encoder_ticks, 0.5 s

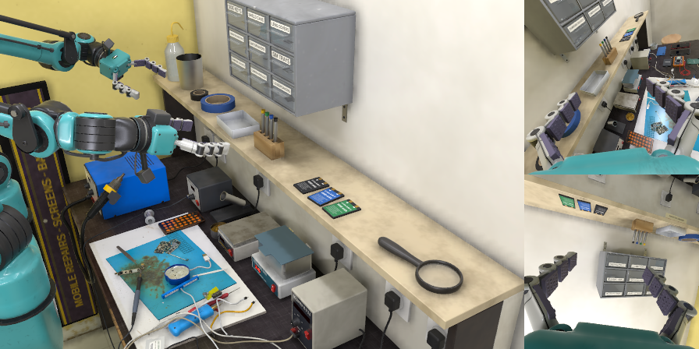R joints 44 -21 101 66 61 107, 473 -321 558, 91 23 -35, -22 97 8, 116. L joints 32 3 115 69 87 79, 519 202 506, 54 -76 -36, -84 -50 -19, 116. Torso joints 190. Camera 98 -1288 1035, 40 78 -48, 88 -48 -4
2549,1806,3203,2804,2738,3266,116,2412,2080,3359,2834,3039,2950,116,190

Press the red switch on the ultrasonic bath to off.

2548,1806,3207,2803,2736,3267,116,2412,2082,3363,2834,3039,2949,116,138
